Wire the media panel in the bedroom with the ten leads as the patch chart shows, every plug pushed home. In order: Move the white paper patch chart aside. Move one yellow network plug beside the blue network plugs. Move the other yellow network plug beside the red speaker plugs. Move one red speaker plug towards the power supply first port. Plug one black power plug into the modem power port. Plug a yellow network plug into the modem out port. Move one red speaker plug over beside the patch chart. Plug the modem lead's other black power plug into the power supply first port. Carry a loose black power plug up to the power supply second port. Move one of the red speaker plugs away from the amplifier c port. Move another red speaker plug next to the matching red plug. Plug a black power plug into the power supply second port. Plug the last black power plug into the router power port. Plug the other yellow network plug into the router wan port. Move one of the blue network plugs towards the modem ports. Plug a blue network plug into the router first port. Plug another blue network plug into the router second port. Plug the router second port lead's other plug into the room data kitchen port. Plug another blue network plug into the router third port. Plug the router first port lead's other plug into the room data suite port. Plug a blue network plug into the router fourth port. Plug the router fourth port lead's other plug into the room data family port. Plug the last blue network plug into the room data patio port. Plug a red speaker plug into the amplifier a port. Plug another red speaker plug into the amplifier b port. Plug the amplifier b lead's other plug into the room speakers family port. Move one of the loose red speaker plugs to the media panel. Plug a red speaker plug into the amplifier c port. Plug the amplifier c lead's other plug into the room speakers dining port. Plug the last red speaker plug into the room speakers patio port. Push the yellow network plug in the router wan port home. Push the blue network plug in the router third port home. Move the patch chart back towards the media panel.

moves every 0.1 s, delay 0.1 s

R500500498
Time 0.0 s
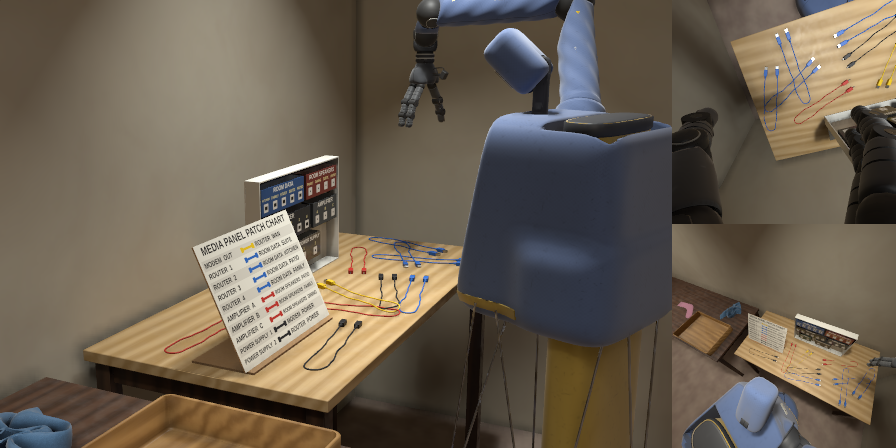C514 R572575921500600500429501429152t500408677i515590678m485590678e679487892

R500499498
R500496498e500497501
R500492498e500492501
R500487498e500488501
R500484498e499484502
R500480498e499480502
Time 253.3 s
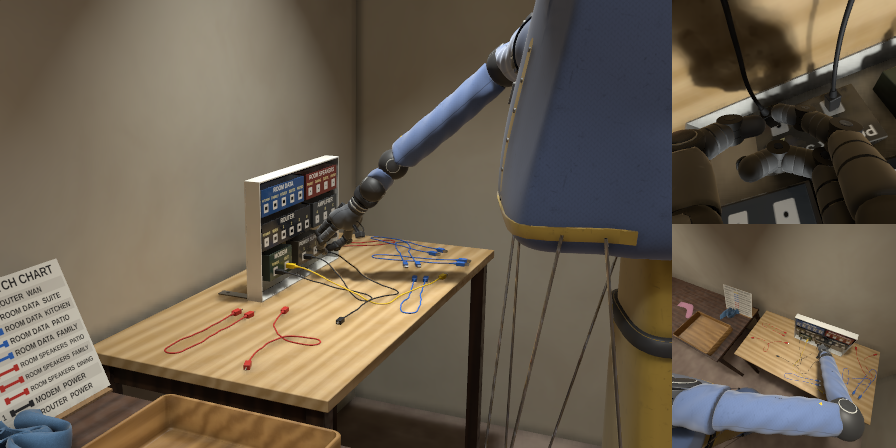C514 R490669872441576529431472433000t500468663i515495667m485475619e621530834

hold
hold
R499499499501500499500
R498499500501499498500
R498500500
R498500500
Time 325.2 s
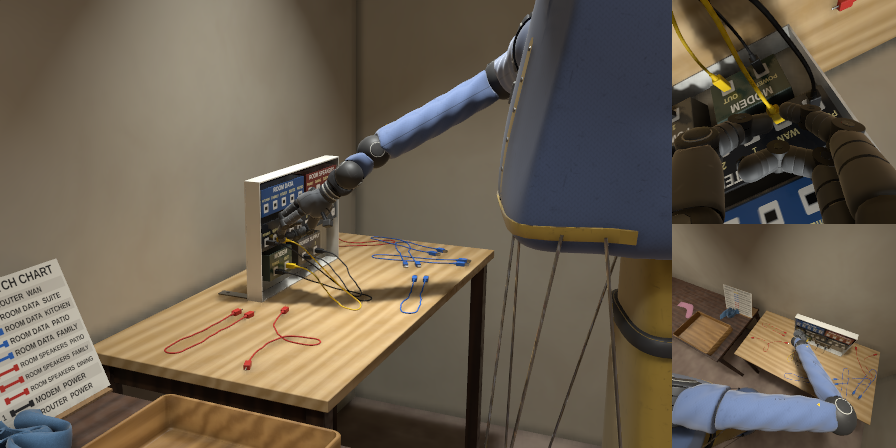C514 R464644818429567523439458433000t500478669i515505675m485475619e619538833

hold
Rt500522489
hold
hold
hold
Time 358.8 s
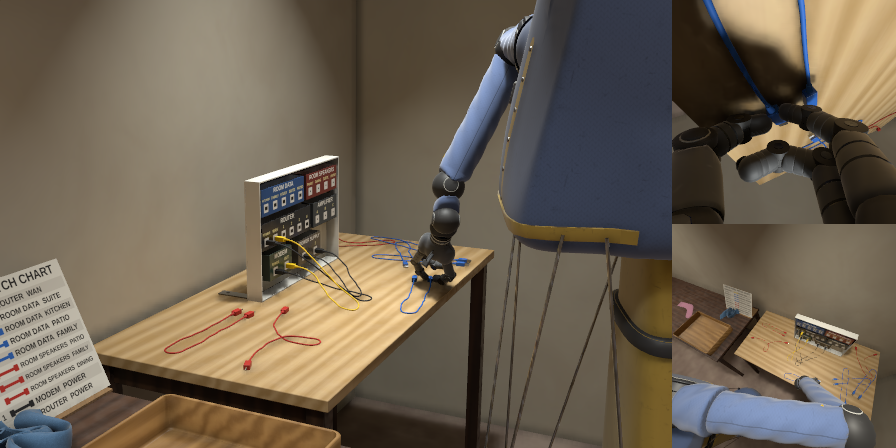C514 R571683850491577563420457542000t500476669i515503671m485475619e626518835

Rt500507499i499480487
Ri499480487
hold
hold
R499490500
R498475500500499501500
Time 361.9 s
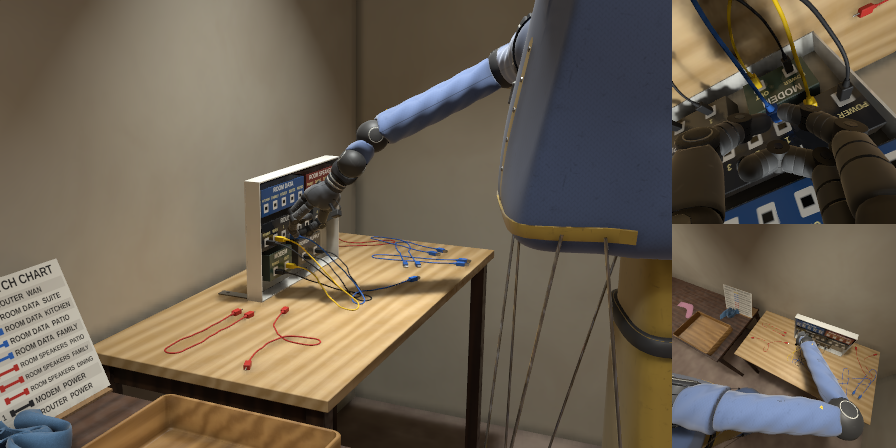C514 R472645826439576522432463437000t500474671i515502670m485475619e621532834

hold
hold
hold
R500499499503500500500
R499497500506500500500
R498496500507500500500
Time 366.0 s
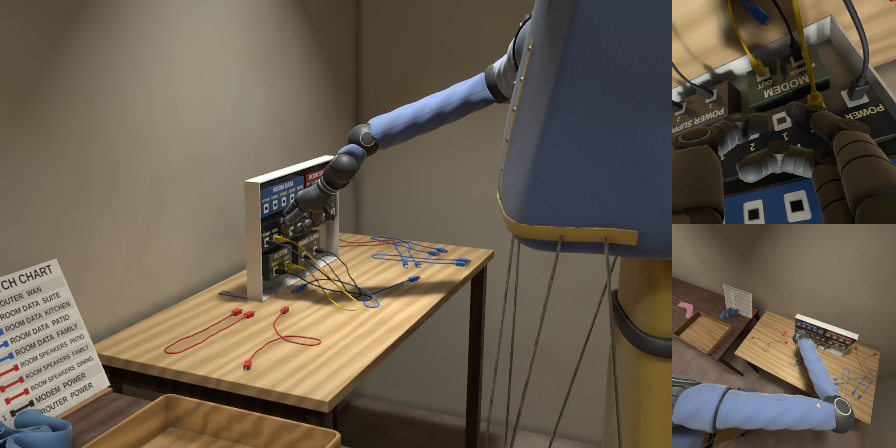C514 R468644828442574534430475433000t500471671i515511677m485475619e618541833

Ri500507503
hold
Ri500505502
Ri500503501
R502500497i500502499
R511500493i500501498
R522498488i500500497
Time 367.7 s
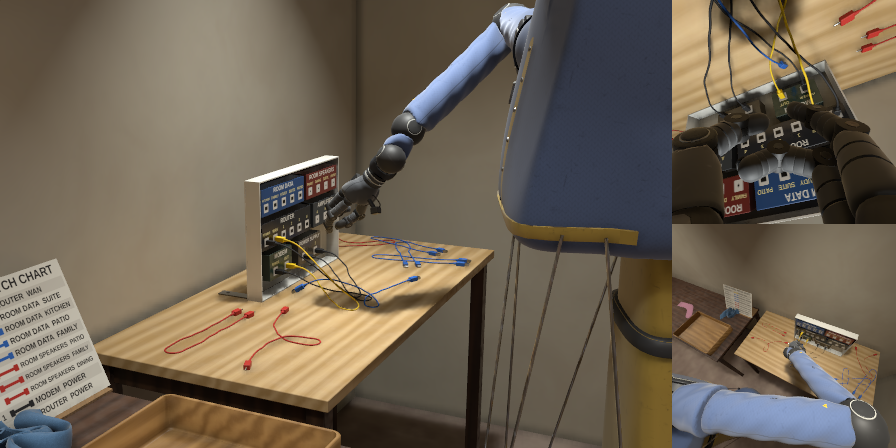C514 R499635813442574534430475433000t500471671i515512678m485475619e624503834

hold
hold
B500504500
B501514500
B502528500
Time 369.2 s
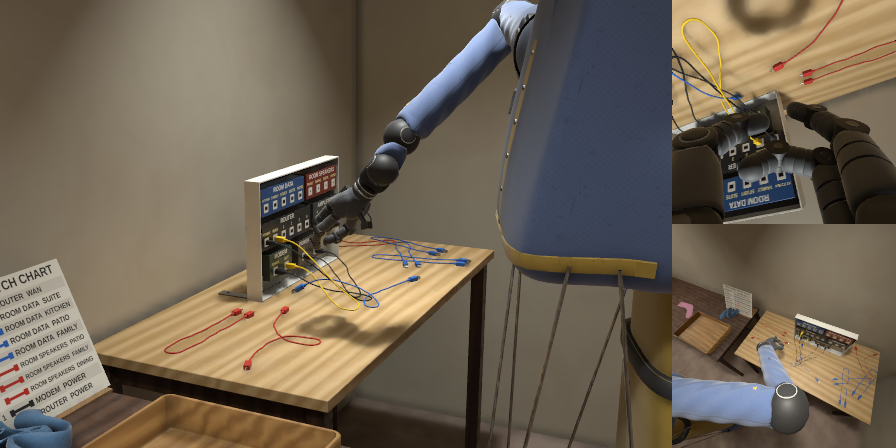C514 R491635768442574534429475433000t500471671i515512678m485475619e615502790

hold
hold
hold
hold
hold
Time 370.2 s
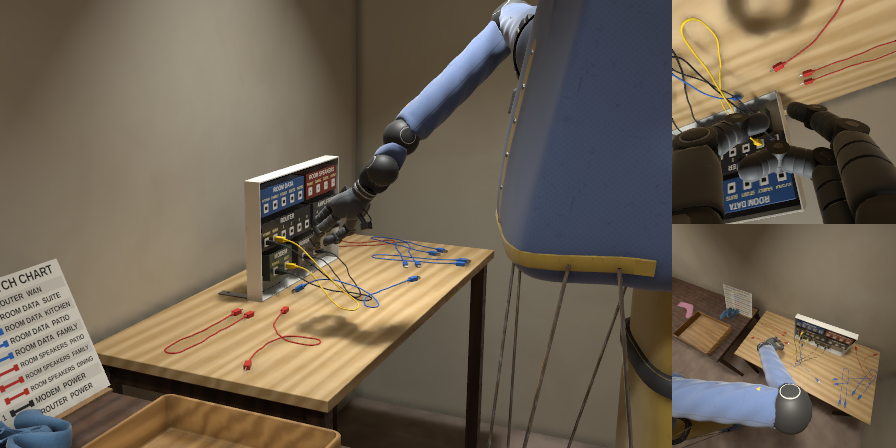C514 R492636770443574535428475436000t500471671i515512678m485475619e615502790

R527512530498520501500
R533515538497526501500
R536517542497528502500
R536517542497529502500
R536517542498529502500
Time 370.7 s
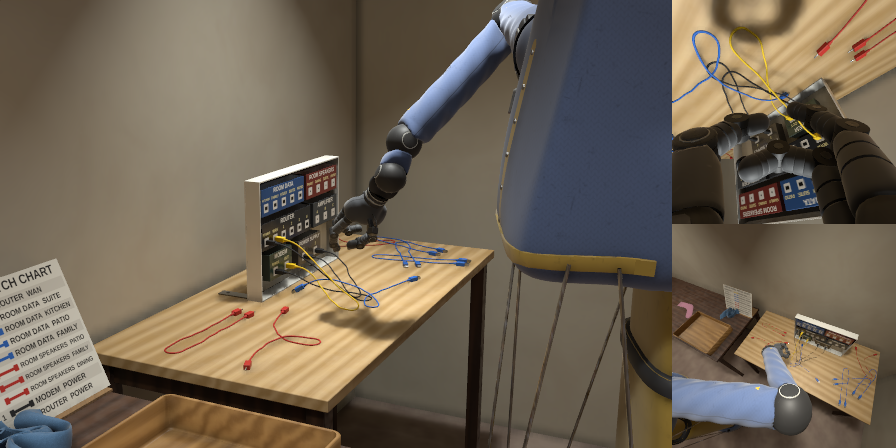C514 R507643788457575551410470469000t500471671i515512678m485475619e615500790

R536517542498529502500
R536517543498529502500
R536517544498529502500
R536517544499529502500
R536516544499529503500
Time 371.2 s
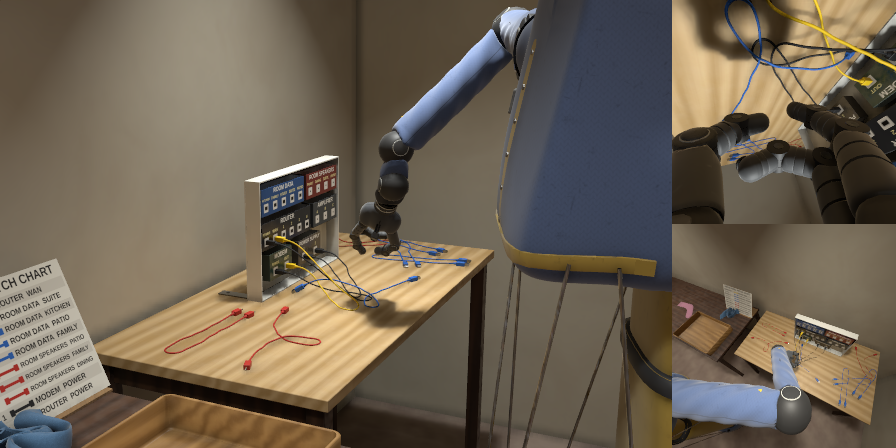C514 R528652814486576563410464523000t500471671i515512678m485475619e616508790

R536517543499529503500
R536517543500529503500
R536517543500529503500
R536517543500529503500
R535520543501529503500
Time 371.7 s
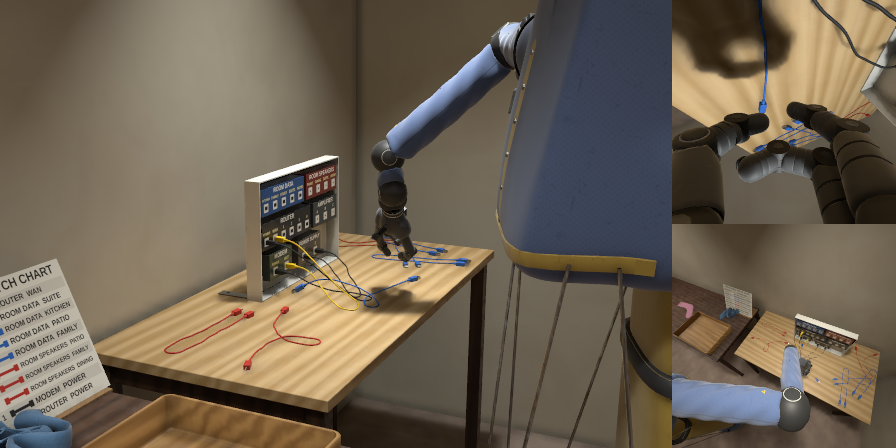C514 R547661837513577562435459564000t500471671i515512678m485475619e615518791

R533524540501527503500
R525528529501519502500
R516530517501511501500
R507526506501506500500
R503519501
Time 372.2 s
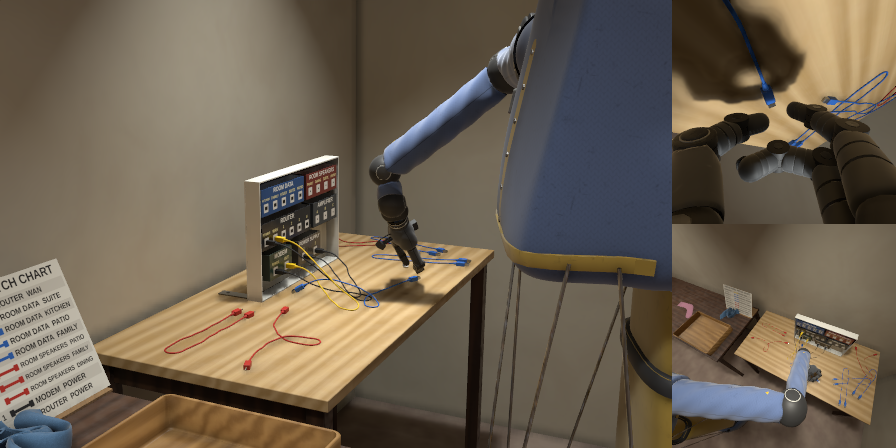C514 R559675851528578556459457580000t500471671i515512678m485475619e614534790

hold
R501503498
hold
hold
R500505499500501500500
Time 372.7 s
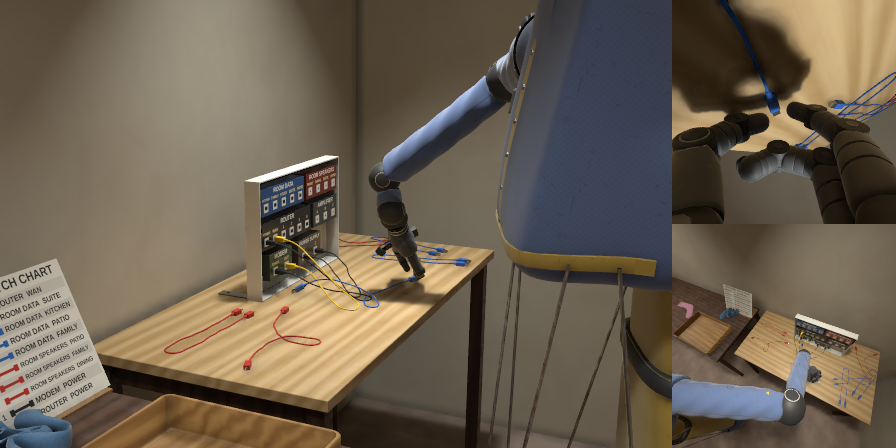C514 R559677851529577557459456580000t500471671i515512678m485475619e613536789

R500509499500503500500
R500511499
R500510499500502500500
R500507498
R500504498
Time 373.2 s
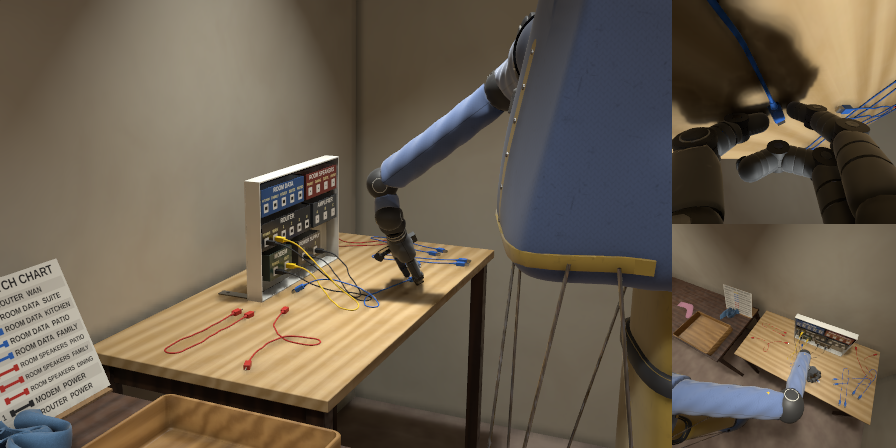C514 R558682851531577555462457582000t500472670i515512678m485475619e612542788

Rt500501496
R501503499t500498496
Rt500496496
Rt500497496
R501500499501500501500t500500495
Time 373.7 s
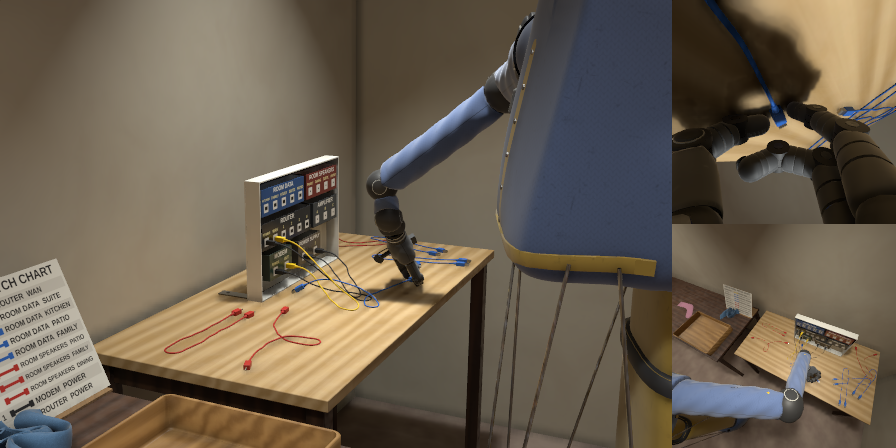C514 R558683851531577555462457582000t500471665i515512678m485475619e612543788

Rt500505496i500501499
R501499498502500502500t500503503
Rt500501506
Rt500498506
Rt500498504
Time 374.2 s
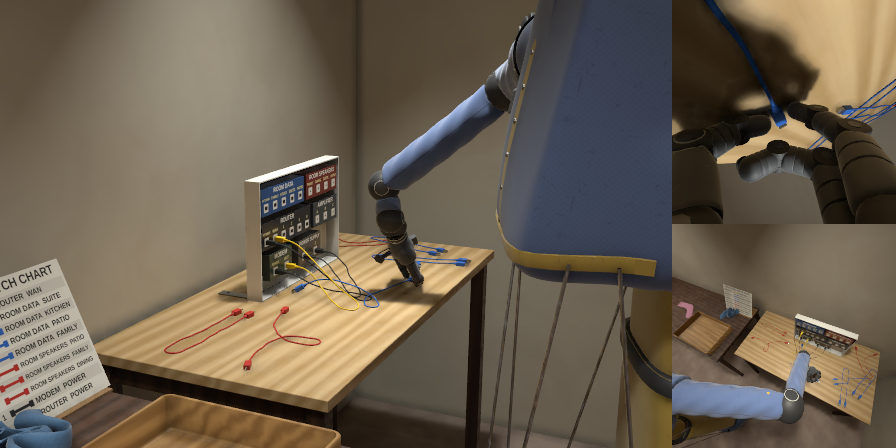C514 R558683851529577557463454581000t500474666i515513677m485475619e613542788

Rt500499503i500500501
R501500499t500500501
Rt500501499
R501500500t500501496i500499500
Rt500500496
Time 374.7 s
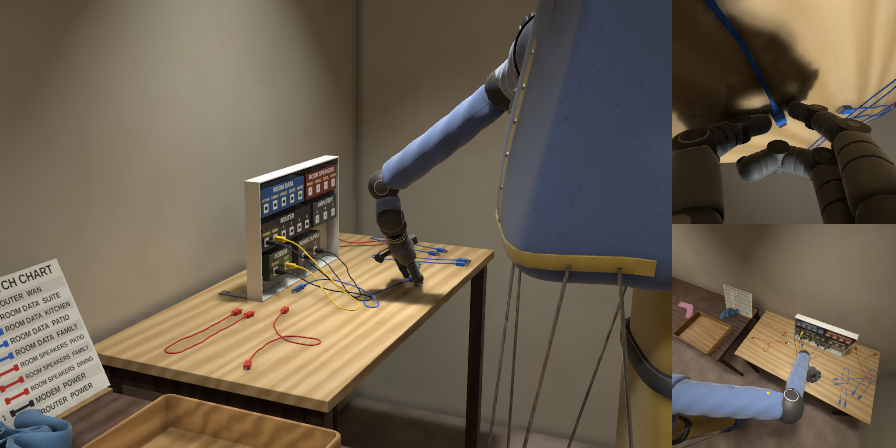C514 R558683851529577557463455581000t500475667i515513678m485475619e613542788

Rt500499499
Rt500498503
Rt500498504
Rt500498504
R501500499
R501500500t500499500
Rt500501498
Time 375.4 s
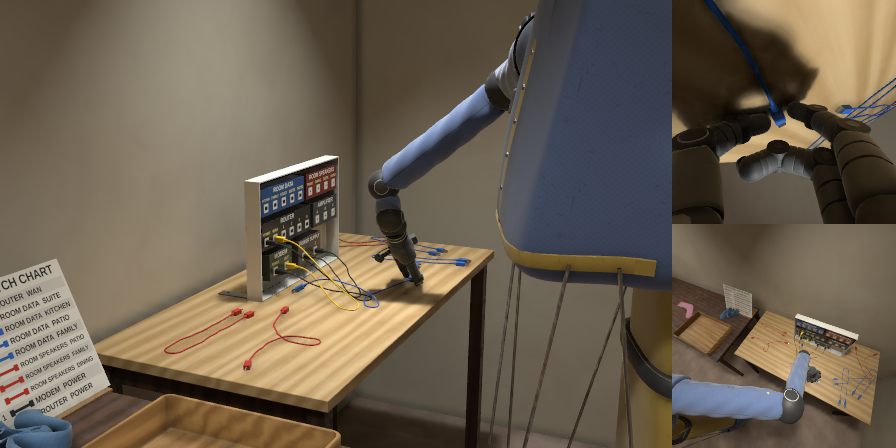C514 R558682851529577557463454581000t500474669i515513678m485475619e613541788

Rt500501496
Rt500500496
Rt500499500
Rt500498503
Rt500499504
R502500499500500499500t500499503
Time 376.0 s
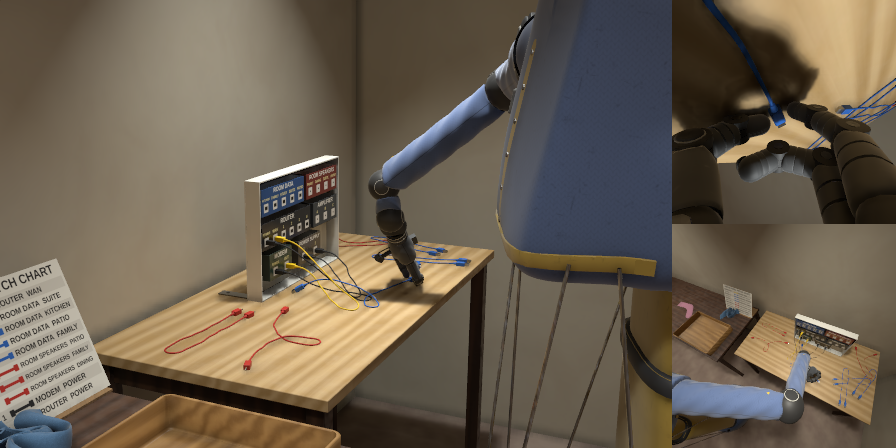C514 R558683851529577557463454581000t500473667i515513678m485475619e613541788

Rt500500502
Rt500501500
R501501499t500502497
Rt500501496
Rt500501496
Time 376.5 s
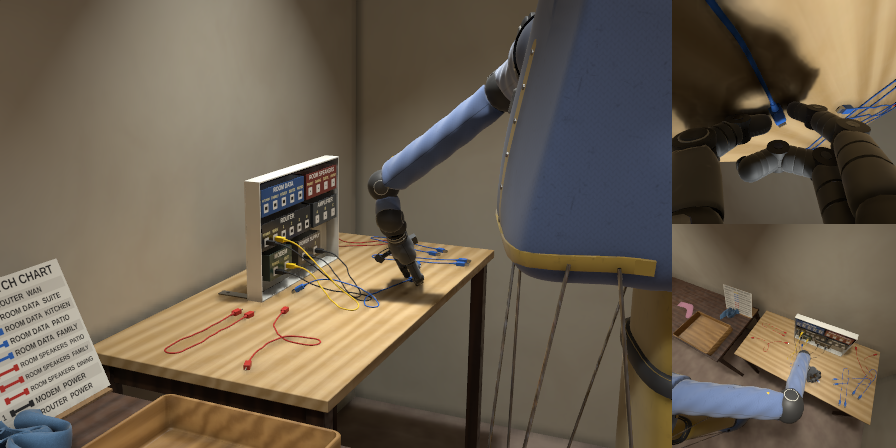C514 R559683851530577556463455581000t500475667i515513678m485475619e613542788

R501500499t500498502
R501501499501500501500t500497504
R501502499t500497504
Rt500498503
Rt500498501
Rt500498500
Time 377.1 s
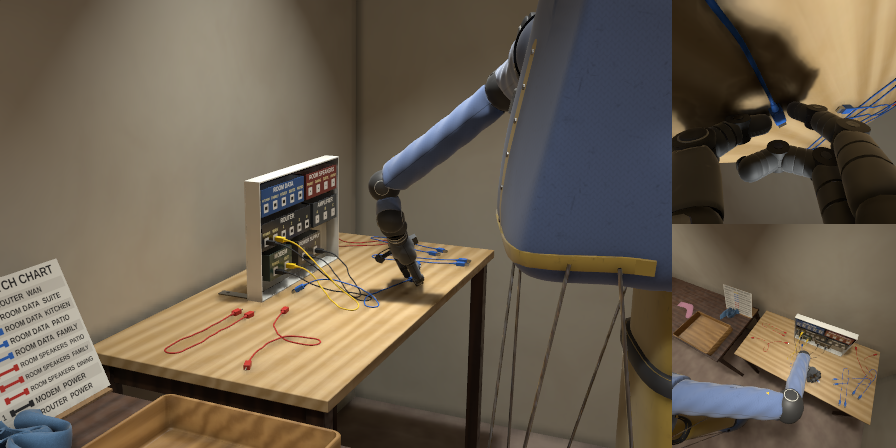C514 R559683851530577557463454581000t500475668i515513678m485475619e613542788

Rt500498498
R501502499t500498496
R500501498t500498496
R500500498t500498497
Rt500499499
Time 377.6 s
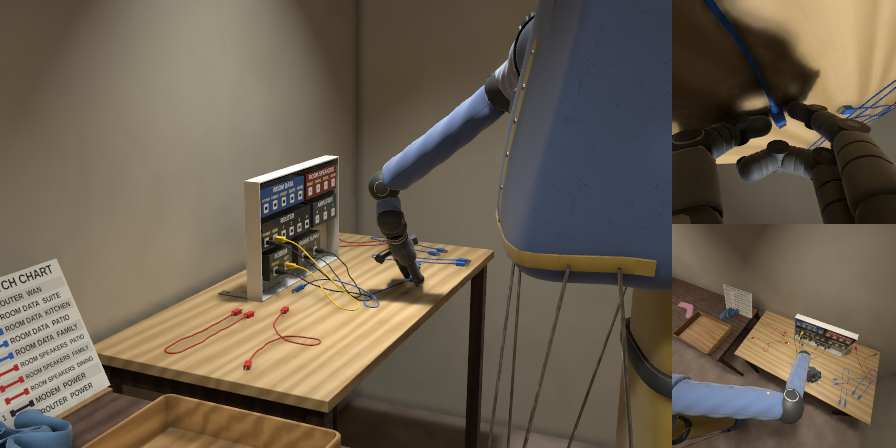C514 R559683851530577557463454581000t500475663i515513678m485475619e613542788

Rt500501502
Rt500502504
Rt500497506i500496498
Rt500493506i500481490
Rt500498504i500480489
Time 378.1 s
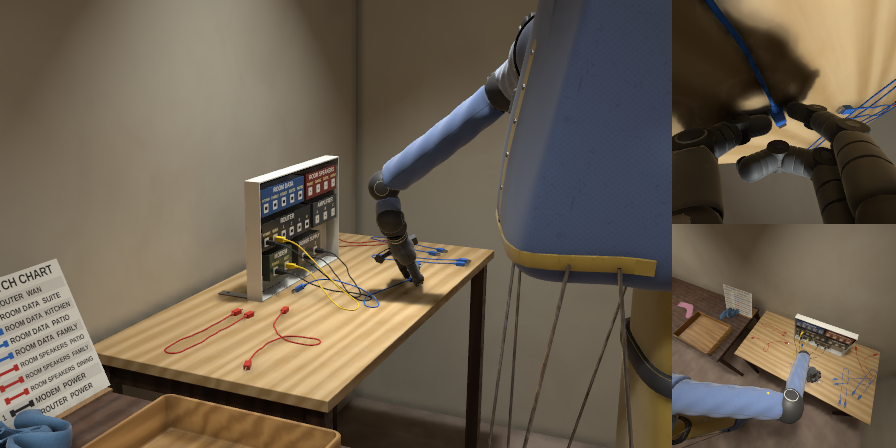C514 R558683851530577557463454581000t500474667i515507675m485475619e613542788

Ri500484490
Rt500501501i500481487
Rt500503498i500478485
Rt500504495
hold
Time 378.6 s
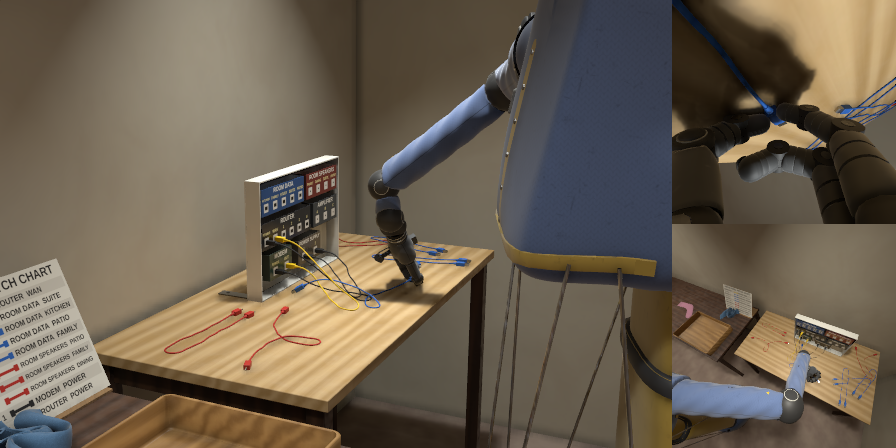C514 R558683852530577557463454581000t500472667i515500671m485475619e613542788

Rt500506495
Rt500510494
Rt500514494
Rt500518494
hold
hold
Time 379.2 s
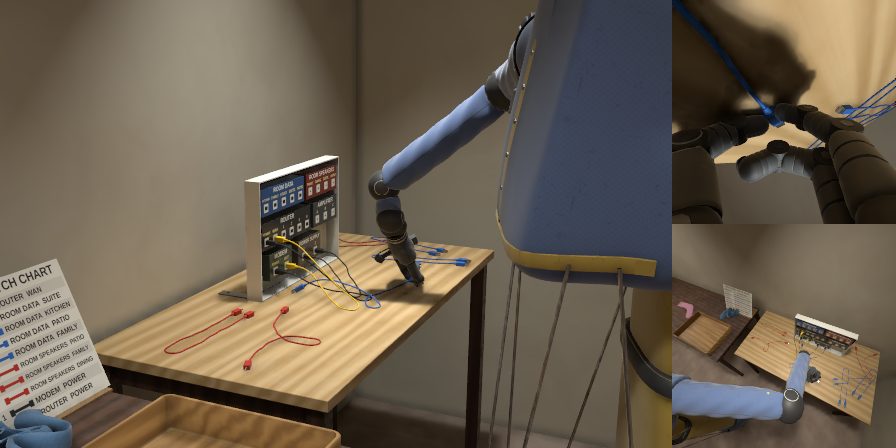C514 R559683851530577557463454581000t500472665i515499670m485475619e613542788

R502496499
R503489500
R505480501
R507473502
R511468504
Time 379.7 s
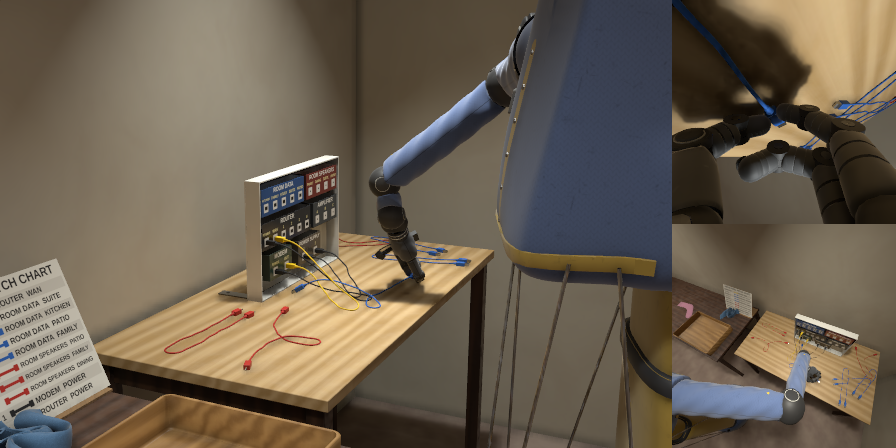C514 R560677852529577557463454581000t500474665i515501671m485475619e614534789

R514465507500501499500
R518464511500501498500
R521466513500501497500
R523467515500500497500
R523468516500500497500
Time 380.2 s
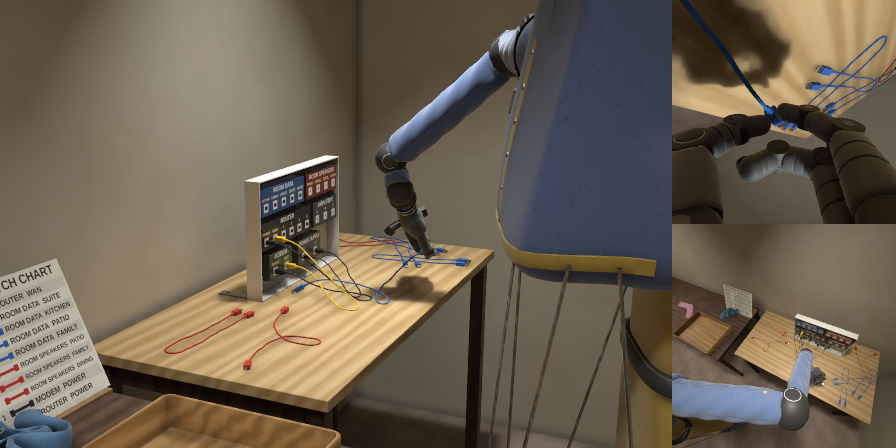C514 R567661856532576557463454581000t500474665i515501671m485475619e615518791

R523468516501501497500
R524469516501501496500
R524469516501501496500
R524468516500501497500
R524468516500501497500
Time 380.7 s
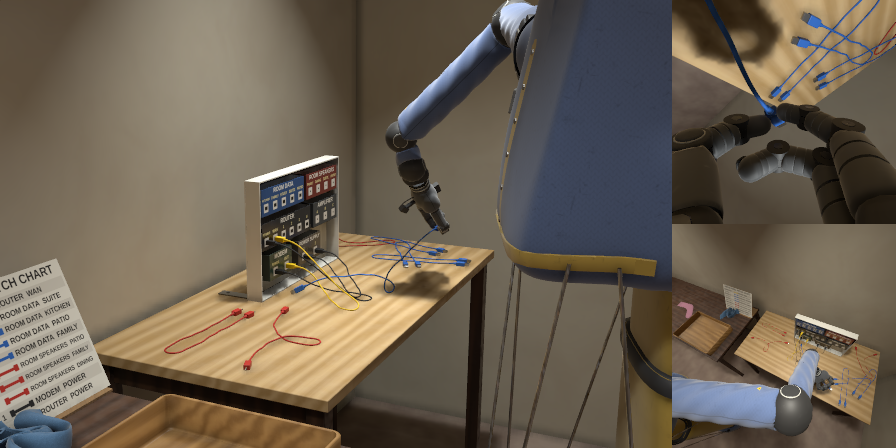C514 R581643866537572558460456580000t500474665i515501671m485475619e615496789

R523468516501501497500
R524469516501501496500
R524469516501500496500
R524469516500500497500
R523468516501501497500
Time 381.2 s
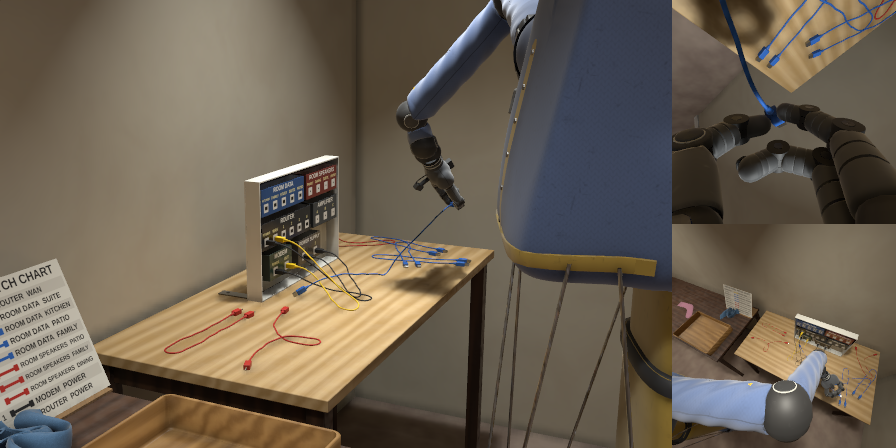C514 R593627875542569559458457580000t500474665i515501671m485475619e616481786

R521472514501501497500
R517478511
R514483508500500498500
R510487505500500498500
R506493502
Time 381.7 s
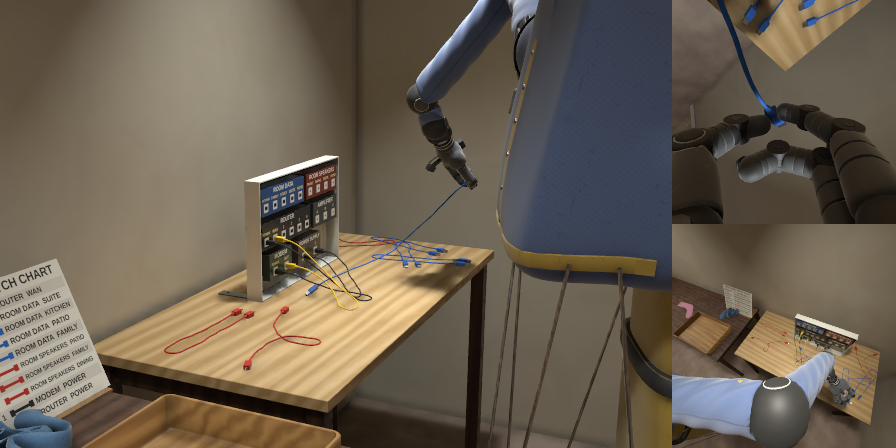C514 R602615882545567559457459580000t500474665i515501671m485475619e616473784

R503497500
hold
hold
hold
hold
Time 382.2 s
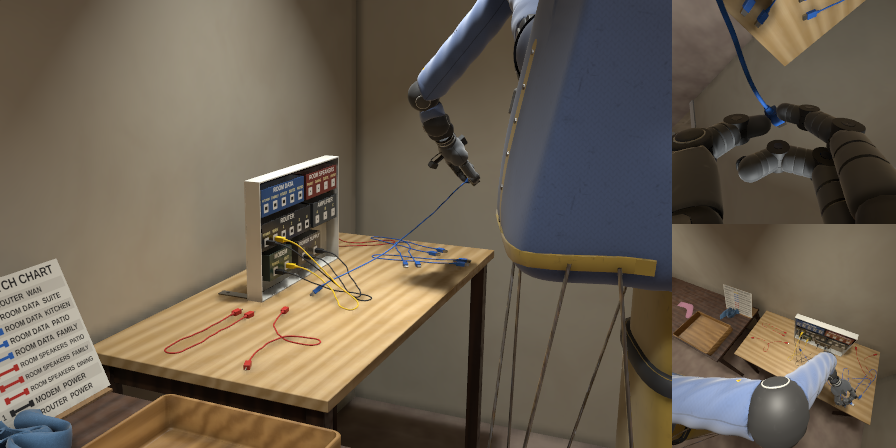C514 R603613882545567559457459580000t500474665i515501671m485475619e616472784

hold
hold
hold
hold
hold
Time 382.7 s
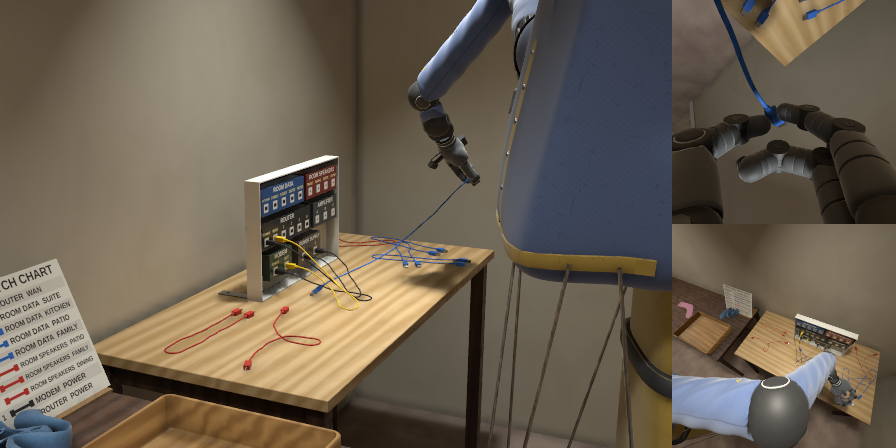C514 R603613882545567559457459580000t500474665i515501671m485475619e616472784

R503496501
R505493505501499500500
R508489509
R510487511501499500500
R511485513500498500500
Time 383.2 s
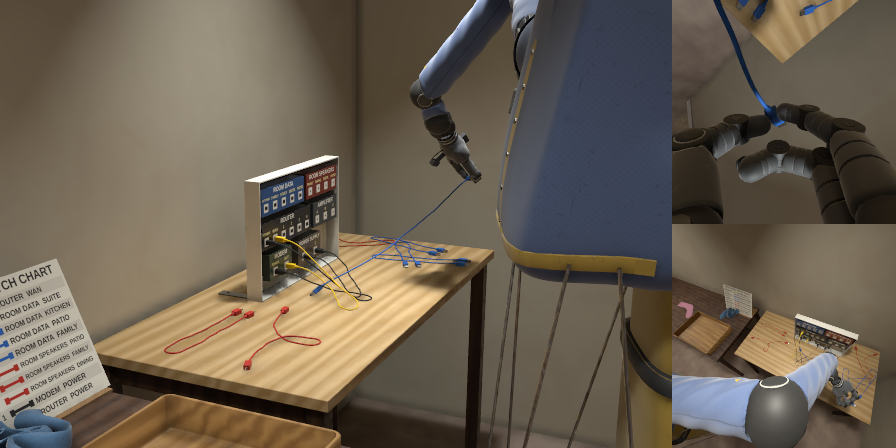C514 R605611885545566560456458580000t500474665i515501671m485475619e616471783

R511484513501498499500
R511483514501498499500
R511485513
R511485513501498500500
R510485513501498500500
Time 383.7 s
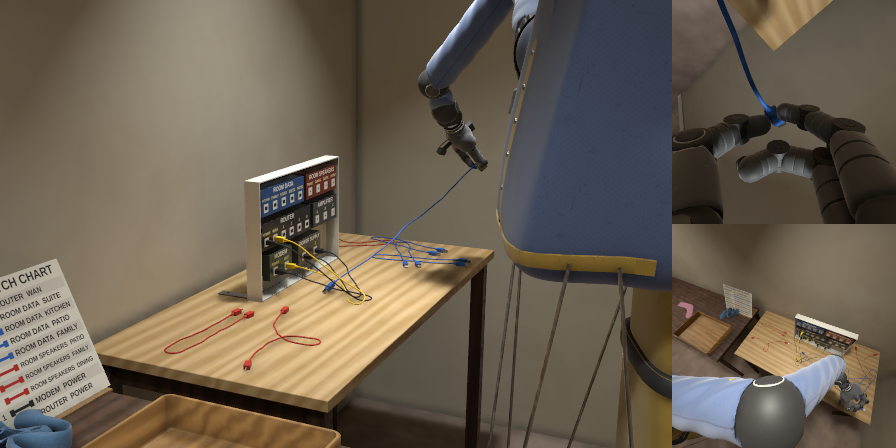C514 R610603893544565561454458578000t500474665i515501671m485475619e617466781

R511484513501498500500
R511485512501498500500
R509488509
R507491507
R504495503
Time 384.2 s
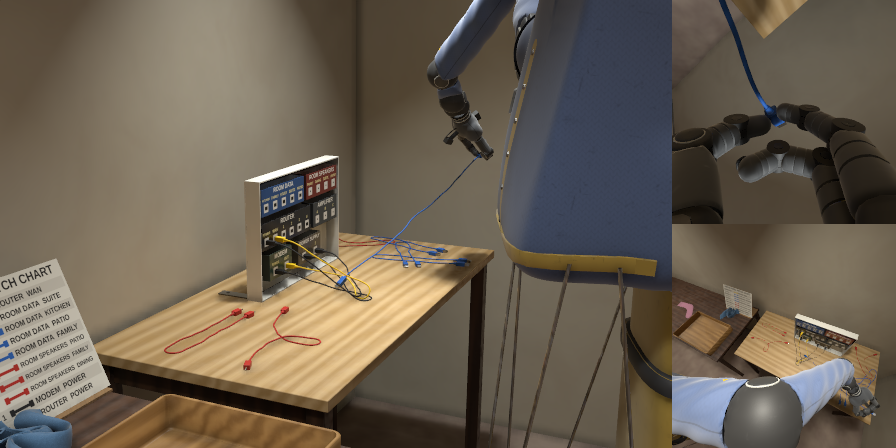C514 R615595900542565564451457576000t500474665i515501671m485475619e619461779

R502497500
hold
hold
hold
hold
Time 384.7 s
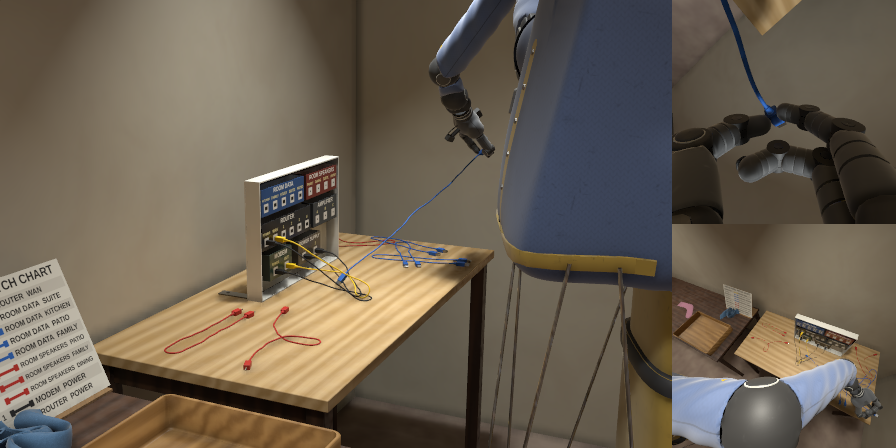C514 R616594901542564564451457576000t500474665i515501671m485475619e619461779

R501500499500500499500
hold
hold
hold
hold
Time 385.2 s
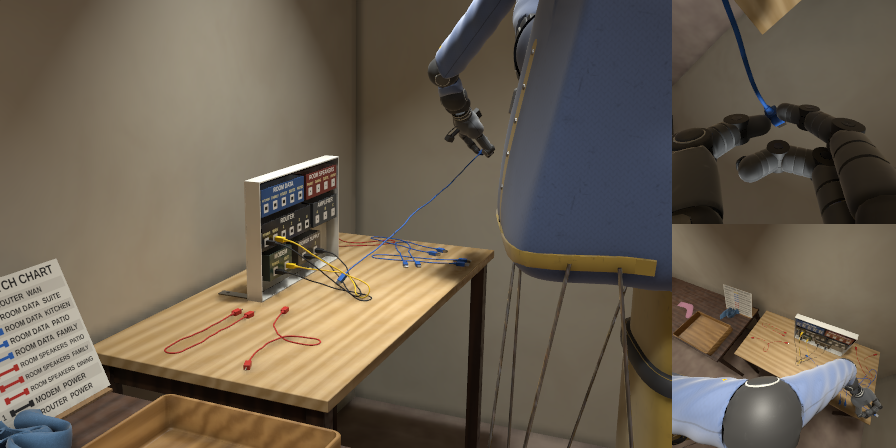C514 R616594901543564564451458576000t500474665i515501671m485475619e618461780

hold
hold
hold
hold
hold
